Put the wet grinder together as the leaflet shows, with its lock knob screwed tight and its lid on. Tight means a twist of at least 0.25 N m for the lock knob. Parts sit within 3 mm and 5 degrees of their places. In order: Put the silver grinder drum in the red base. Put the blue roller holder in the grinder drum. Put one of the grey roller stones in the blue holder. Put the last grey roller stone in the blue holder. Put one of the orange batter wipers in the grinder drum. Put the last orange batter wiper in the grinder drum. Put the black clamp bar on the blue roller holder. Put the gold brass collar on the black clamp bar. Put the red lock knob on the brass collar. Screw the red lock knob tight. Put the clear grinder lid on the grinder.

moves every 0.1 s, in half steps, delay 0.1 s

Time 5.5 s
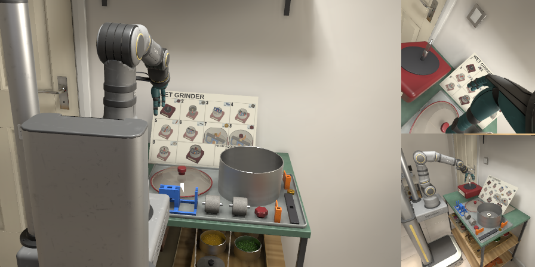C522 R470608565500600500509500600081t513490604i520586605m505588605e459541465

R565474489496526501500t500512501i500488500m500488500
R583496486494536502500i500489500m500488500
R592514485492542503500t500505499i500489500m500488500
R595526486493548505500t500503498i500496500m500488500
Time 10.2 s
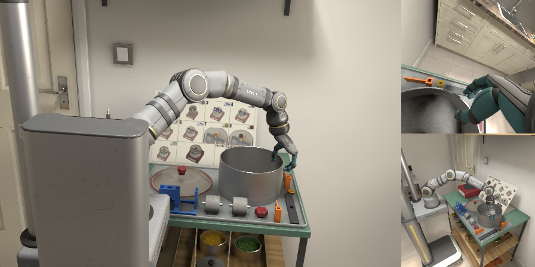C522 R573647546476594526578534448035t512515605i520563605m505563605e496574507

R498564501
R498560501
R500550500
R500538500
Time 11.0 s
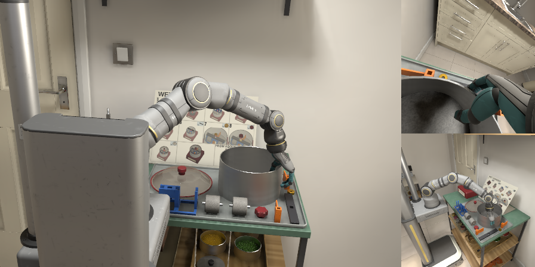C522 R572661546476594526578534448035t512515605i520563605m505563605e498580510

hold
hold
Rt502513500i498492501m498490501
Rt503523497i498483496m498483494
Rt505532489i499483495m499483493
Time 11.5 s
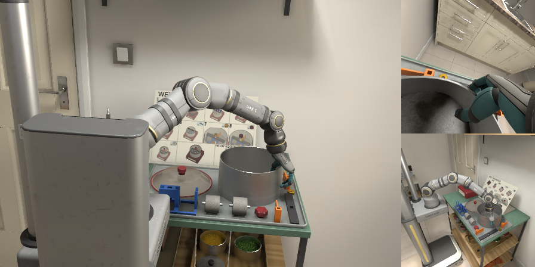C522 R572661546476594526578534448025t513521605i519559606m504558606e498580510

Rt505532483i499483494m501484492
Rt506528479i499484492m501485491
Rt505527478m500485491
Rt504527478i498485492
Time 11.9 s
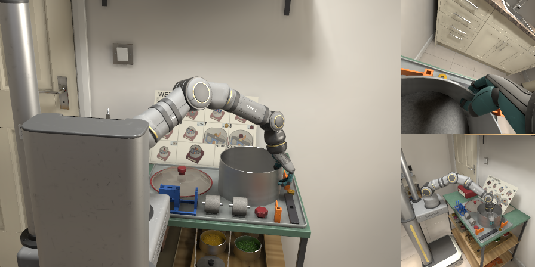C522 R572662546476594525578534448000t517538601i520548602m505550601e498580510

Ri496485492
Rm496486491
Rt502529478
hold
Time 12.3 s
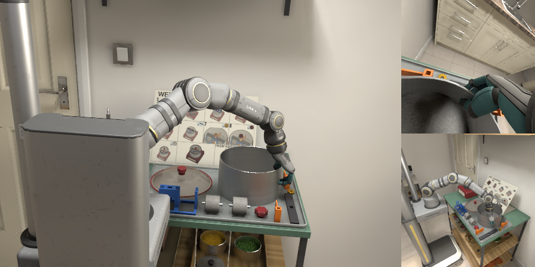C522 R573662546476594525578534448000t518537600i525547602m506549601e498580510

hold
R497498499506498508500
R499498498513500518500
R501498497517500525500
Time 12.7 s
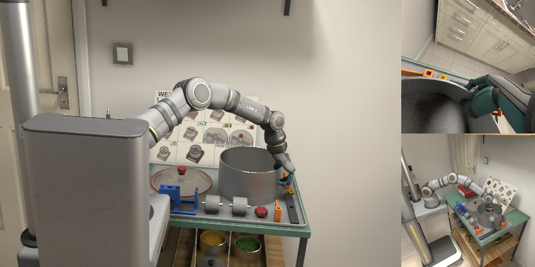C522 R573662546475593526578535448000t517537600i525547602m504549600e498580510

R501496497519500528500
R499494498519498528500
R501490497521498527500
R501486497520500525500
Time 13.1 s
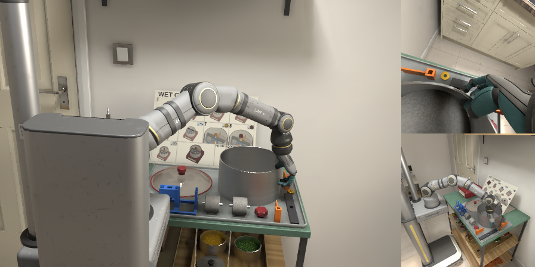C522 R573661546465587533573548451000t517537600i525549602m504551600e503582506

R501482497519500524500t504528479i491483491m501483491
R501474497t504528480
R501466497
R499456498i491481490
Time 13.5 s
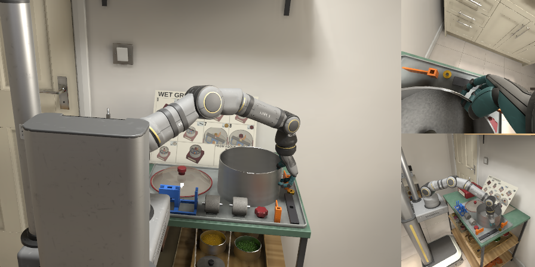C522 R573660546459583538569556454003t515538599i524551603m501554601e506583503

R497452499508500512500
R499450496
hold
hold
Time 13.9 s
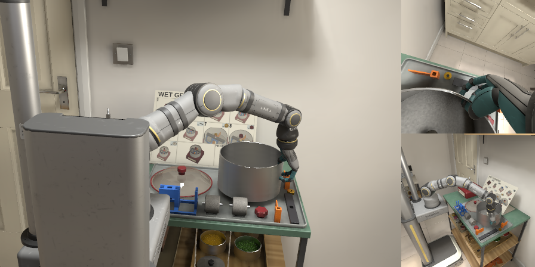C522 R573655547458582538569556455002t515538599i527550602m501555600e505581503

hold
hold
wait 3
R492490496
R489488495
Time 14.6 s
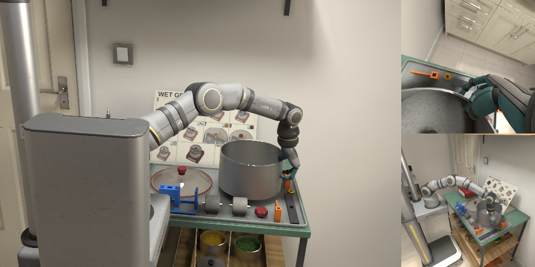C522 R573653546458582538569556455002t515538599i527550602m501555600e505580502

hold
hold
hold
R497490495
hold
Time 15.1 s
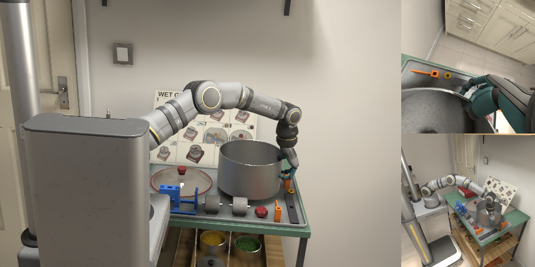C522 R572653546458582539569556455002t515538599i527550602m501555600e505579502

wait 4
R497478495
R497466495
R497448495
R493438497
R480430502
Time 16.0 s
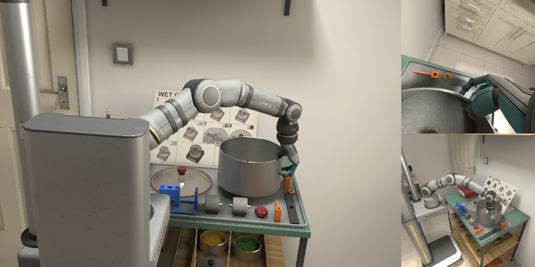C522 R572649546458582538569556455002t515538599i527550602m501555600e504578502

R464430508
R439432518505498511500
R421438526505496511500
R407442531505494511500
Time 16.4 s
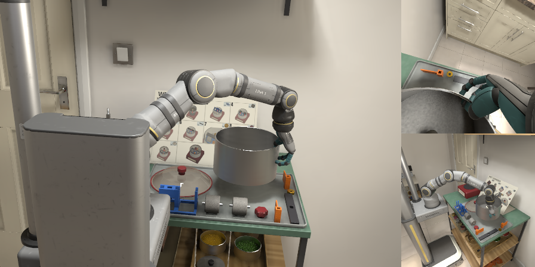C522 R567640548458583538570556455002t515538599i527550602m501555600e500572502

R399444533506494513500
R397444535506494513500
R397444535506494513500
R397444535506494513500
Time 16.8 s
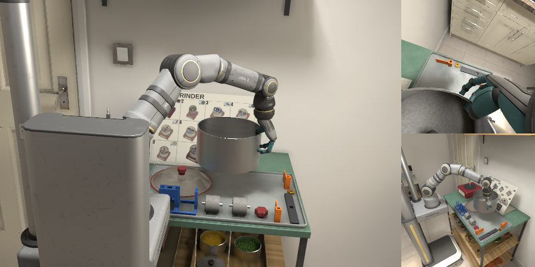C522 R551633554457583537571556457002t515538599i527550602m501555600e490562501

R399444533506494513500
R399442533506494513500
R400442535505492511500
R399442536505492511500
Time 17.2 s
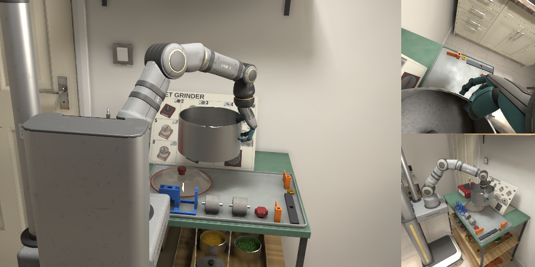C522 R535625561456582535572556460002t515538599i527550602m501555600e481556499

R397444535505492511500
R397444535506492513500
R399444533506492513500
R400442535505492514500
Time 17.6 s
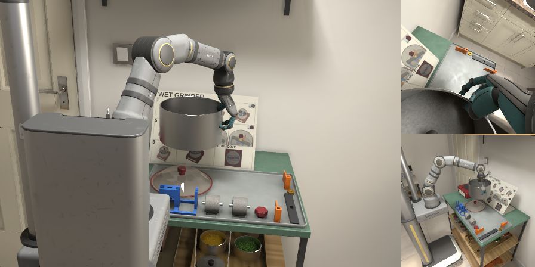C522 R519618567455583533575556463002t515538599i527550602m501555600e473551497

R400442535505492514500
R400442535505492514500
R400444535506492513500
R402444534505492511500
